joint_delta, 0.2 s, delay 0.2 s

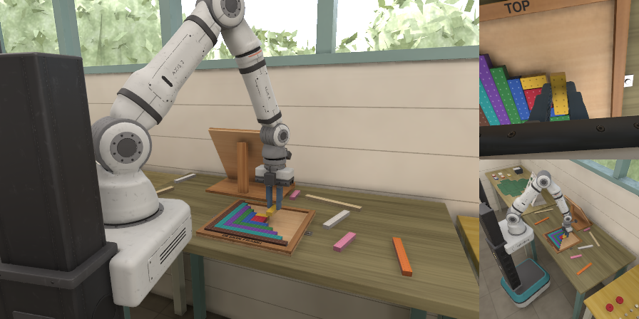R joints 41 37 121 0 23 -26, 395 -296 63, 0 0 -100, -26 -96 0, 19. Torso joints 565. Base. Camera -539 -412 440, 94 23 -24, 23 -97 -2

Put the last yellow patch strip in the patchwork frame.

R498499508499493471481 B500500500
